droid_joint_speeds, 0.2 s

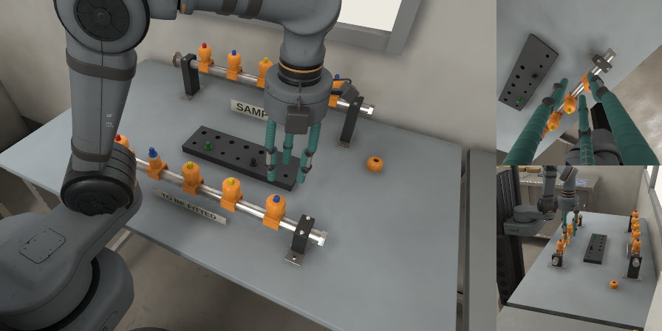R joints 2 52 11 91 -27 92 109, 411 -268 165, 1 0 -100, -17 -99 0, 48. Torso joints 675. Base. Camera -3 -379 600, 64 30 -71, 43 -90 1

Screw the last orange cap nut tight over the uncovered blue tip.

[0.05, -0.01, 0.05, -0.04, 0.01, 0.02, -0.04, 0.63, 0.000, 0.001, -0.076, 0.00]
